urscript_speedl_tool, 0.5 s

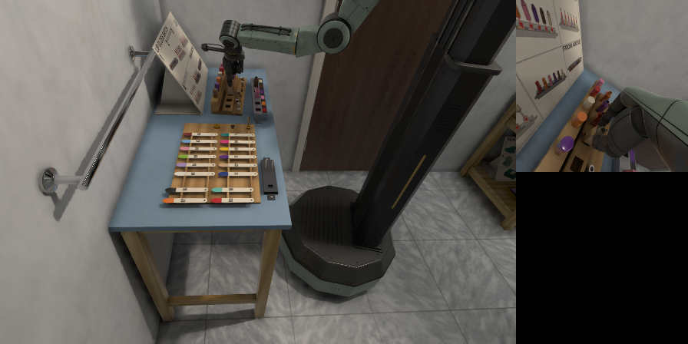R -81 570 1143, 0 100 0, 7 0 100, 5, tips 19 38 148, 21 72 150, 8 53 85, -13 49 75. Base. Camera 1415, 4 69 72, 100 -6 0

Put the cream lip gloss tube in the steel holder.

speedl(in_tool([-0.090, 0.137, -0.038, 0.13, -0.13, -0.09]), a=5)
rq_move(255)
set_thumb([0.000, 0.000, 0.000])
set_index([0.000, 0.000, 0.000])
set_middle([0.000, 0.001, -0.009])
set_ring([0.000, 0.002, -0.008])
set_base([0.000, 0.000, 0.000])
